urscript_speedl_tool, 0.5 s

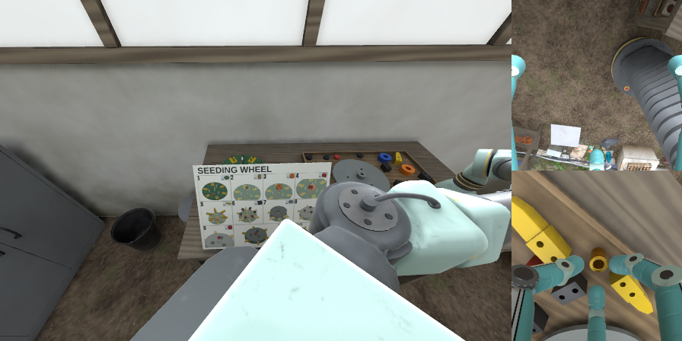R 647 559 335, 0 100 0, -98 0 -20, 31, tips 0 -23 147, 20 12 146, -20 12 147. L -486 234 78, 0 100 0, 64 0 77, 142, tips 0 82 147, 71 -41 147, -71 -41 147. Base. Head -50 46. Camera 1443, 0 72 69, 100 0 0

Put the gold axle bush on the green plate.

speedl(in_tool([0.001, 0.001, 0.029, 0.00, 0.00, 0.00]), a=5) # right
rq_move(201) # right
set_thumb([0.000, 0.000, 0.000]) # right
set_index([0.000, 0.000, 0.000]) # right
set_middle([0.000, 0.000, 0.000]) # right
speedl(in_tool([0.000, 0.000, 0.000, 0.00, 0.00, 0.00]), a=5) # left
rq_move(0) # left
set_thumb([0.000, 0.000, 0.000]) # left
set_index([0.000, 0.000, 0.000]) # left
set_middle([0.000, 0.000, 0.000]) # left
set_base([0.000, 0.000, 0.000])
set_head([0.00, 0.00])
